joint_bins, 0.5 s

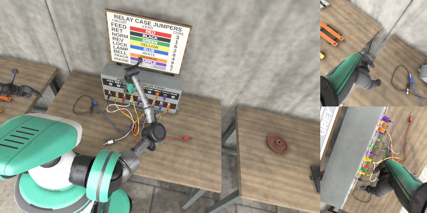R joints 78 30 -48 83 68 -105 144, 590 -112 1125, 29 70 -65, -2 -67 -74, 27, tips 15 18 124, 15 76 125, 7 44 74, -10 40 66, -22 39 59. L joints -1 56 24 112 68 -82 78, 465 393 1022, 24 -70 -68, -58 -66 48, 27, tips 15 -17 125, 16 -76 125, 6 -43 74, -10 -40 66, -21 -39 60. Torso joints 298. Base. Camera -199 -377 2055, 60 3 -80, 18 -98 11

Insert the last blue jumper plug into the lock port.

123 108 90 152 80 145 119 72 128 128 128 128 128 128 128 128 128 128 128 128 128 128 128 128 128 128 128 128 128 128 73 128 128 128 128 128 128 128 128 128 128 128 128 128 128 128 128 128 128 128
